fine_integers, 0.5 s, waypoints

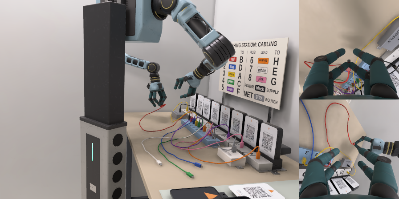R 330 -110 210, 0 71 -71, 0 71 71, 44, tips 19 -30 131, 19 30 131, -19 30 131, -19 -30 131. L 354 64 110, 3 -22 -98, 97 -22 7, 17, tips 19 17 131, 19 -17 131, -19 -7 128, -19 6 128. Base. Camera -784 -896 407, 73 66 -18, 68 -74 3
32990,-11017,21029,-56,-29007,-11986,4355,1858,-2976,13095,1857,2998,13126,-1857,3001,13086,-1857,-2978,13083,35384,6407,10953,23103,18327,-1716,1717,1866,1674,13105,1857,-1663,13134,-1857,-705,12820,-1857,617,12811,0,0,0

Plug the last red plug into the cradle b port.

32948,-5478,16924,-4,-29094,-12001,4371,1858,-2968,13098,1857,3034,13130,-1857,3037,13091,-1857,-3013,13088,33435,2557,11827,20122,20146,-3838,1694,1865,1746,13135,1857,-1669,13162,-1857,770,12035,-1857,-841,12028,-3,3,4
